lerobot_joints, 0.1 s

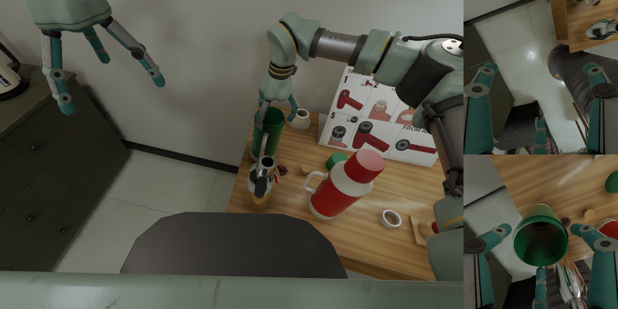R joints 92 23 -96 81 -120 103 2, 565 -112 208, 0 0 -100, -92 -40 0, 107, tips 0 -61 147, 53 31 147, -54 31 147. L joints 120 45 -86 111 -110 134 -69, 397 217 450, 0 0 -100, 0 -100 0, 142, tips 0 82 147, 71 -41 147, -71 -41 147. Torso joints 412. Base. Camera 99 2 656, 57 1 -82, 2 -100 0
{"right_j1.pos": 92.2, "right_j2.pos": 23.0, "right_j3.pos": -95.6, "right_j4.pos": 81.3, "right_j5.pos": -119.9, "right_j6.pos": 103.3, "right_j7.pos": 2.4, "right_grip.pos": 75, "right_thumb_x.pos": 0.0, "right_thumb_y.pos": -60.9, "right_thumb_z.pos": 147.0, "right_index_x.pos": 53.1, "right_index_y.pos": 30.9, "right_index_z.pos": 146.9, "right_middle_x.pos": -53.6, "right_middle_y.pos": 30.6, "right_middle_z.pos": 146.7, "left_j1.pos": 120.4, "left_j2.pos": 45.4, "left_j3.pos": -85.7, "left_j4.pos": 110.8, "left_j5.pos": -109.6, "left_j6.pos": 133.8, "left_j7.pos": -69.0, "left_grip.pos": 100, "left_thumb_x.pos": 0.0, "left_thumb_y.pos": 82.0, "left_thumb_z.pos": 146.6, "left_index_x.pos": 71.1, "left_index_y.pos": -41.0, "left_index_z.pos": 146.5, "left_middle_x.pos": -71.1, "left_middle_y.pos": -41.0, "left_middle_z.pos": 146.5, "t1.pos": 412.1, "forward.pos": 0.0, "left.pos": 0.0, "turn_left.pos": 0.0}

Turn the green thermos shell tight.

{"right_j1.pos": 94.1, "right_j2.pos": 22.8, "right_j3.pos": -99.1, "right_j4.pos": 81.6, "right_j5.pos": -116.2, "right_j6.pos": 99.9, "right_j7.pos": -32.0, "right_grip.pos": 75, "right_thumb_x.pos": 0.0, "right_thumb_y.pos": -60.8, "right_thumb_z.pos": 147.0, "right_index_x.pos": 53.6, "right_index_y.pos": 31.4, "right_index_z.pos": 146.9, "right_middle_x.pos": -53.5, "right_middle_y.pos": 30.9, "right_middle_z.pos": 146.7, "left_j1.pos": 120.3, "left_j2.pos": 45.5, "left_j3.pos": -85.7, "left_j4.pos": 110.9, "left_j5.pos": -109.6, "left_j6.pos": 133.7, "left_j7.pos": -68.9, "left_grip.pos": 100, "left_thumb_x.pos": 0.0, "left_thumb_y.pos": 82.0, "left_thumb_z.pos": 146.6, "left_index_x.pos": 71.1, "left_index_y.pos": -41.0, "left_index_z.pos": 146.5, "left_middle_x.pos": -71.1, "left_middle_y.pos": -41.0, "left_middle_z.pos": 146.5, "t1.pos": 412.6, "forward.pos": 0.0, "left.pos": 0.0, "turn_left.pos": 0.0}
